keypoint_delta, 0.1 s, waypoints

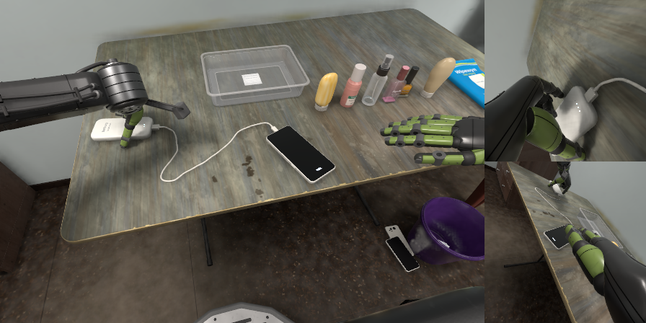R 327 367 259, -22 97 7, -84 -22 49, 30, tips 56 104 74, 26 143 97, 4 153 102, -18 145 98, -40 122 85. L -269 437 448, -43 90 -3, 6 0 -100, 61, tips 14 5 125, 15 -99 126, 6 -44 74, -10 -41 66, -22 -39 59. Camera 1191, 0 79 62, 100 0 0

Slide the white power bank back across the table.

R500500499504500498497498503t501500500i500500500m499500500r500500500l500500500 L500500500499499511502499490t500491498i500512495m500500500r500500500l501499500
